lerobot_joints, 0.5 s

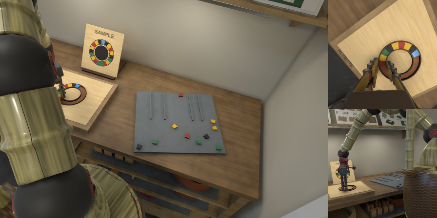R joints -54 44 27 74 0 34 -18, 416 532 940, 0 0 -100, 95 -31 0, 28. Torso joints 415. Base. Camera -10 -185 1768, 60 24 -76, 49 -86 11
{"j1.pos": -54.0, "j2.pos": 44.1, "j3.pos": 27.1, "j4.pos": 74.4, "j5.pos": 0.0, "j6.pos": 34.0, "j7.pos": -18.3, "grip.pos": 21, "t1.pos": 415.0, "forward.pos": 0.0, "left.pos": 0.0, "turn_left.pos": 0.0}

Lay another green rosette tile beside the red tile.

{"j1.pos": -53.5, "j2.pos": 43.1, "j3.pos": 27.3, "j4.pos": 75.3, "j5.pos": 0.1, "j6.pos": 34.0, "j7.pos": -18.0, "grip.pos": 24, "t1.pos": 415.0, "forward.pos": 0.0, "left.pos": 0.0, "turn_left.pos": 0.0}
